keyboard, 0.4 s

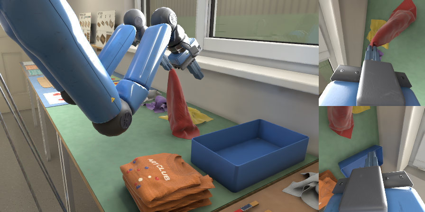R 132 171 845, 54 77 34, 65 -63 42, 0. L 31 169 1005, 53 78 34, -66 63 -41, 2. Base. Camera 1209, 0 32 95, 100 0 0

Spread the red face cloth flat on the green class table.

R> a12 r26 w2 i2 l3 L> a14 r27 w6 i2 l4 x1
